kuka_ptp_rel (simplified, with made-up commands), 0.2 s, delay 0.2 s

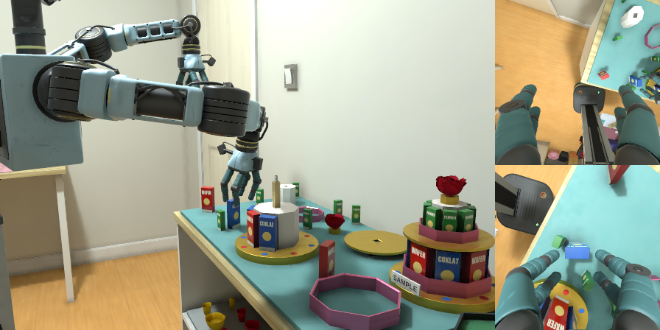R joints 79 44 -88 91 92 -78 29, 503 -162 104, -5 20 -98, 96 28 1, 50, tips 19 -33 131, 19 33 131, -19 33 131, -19 -33 131. L joints 124 19 -116 55 -56 98 -59, 569 164 370, 0 0 -100, 0 -100 0, 112, tips 19 66 131, 19 -66 131, -19 -66 131, -19 66 131. Torso joints 665. Base. Camera -187 -1073 398, 61 77 -18, 78 -62 -2

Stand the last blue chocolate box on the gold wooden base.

R: PTP_REL {A1 -0.18, A2 -0.19, A3 0.04, A4 -0.45, A5 0.03, A6 -0.03, A7 -0.42}
R: GRIP(37.0)
R: SET_thumb({thumb_x 0.0, thumb_y 2.4, thumb_z 0.2})
R: SET_index({index_x 0.0, index_y -1.4, index_z 0.2})
R: SET_middle({middle_x 0.0, middle_y -1.1, middle_z 0.2})
R: SET_ring({ring_x 0.0, ring_y 1.9, ring_z 0.2})
